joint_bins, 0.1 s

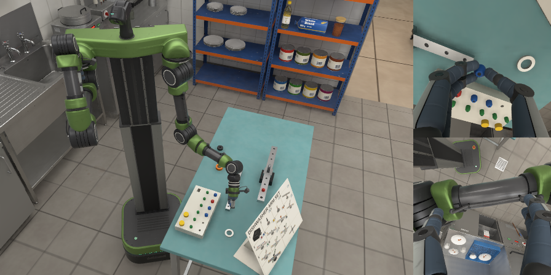R joints -4 81 128 -3 111 2, 253 -202 1658, 0 0 -100, 100 0 0, 126, tips 0 -75 146, 12 74 147, -12 74 147. L joints 41 1 89 34 -66 121, 444 462 947, 0 -1 -100, 99 -17 1, 9, tips 0 12 145, 12 -13 146, -12 -15 146. Torso joints 844. Base. Camera 1488 93 2451, -72 15 -68, 17 98 3

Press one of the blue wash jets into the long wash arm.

128 128 128 128 128 128 255 128 128 128 128 128 128 128 128 128 140 133 124 131 120 119 0 128 128 128 128 128 128 128 128 128 128 128 128 128
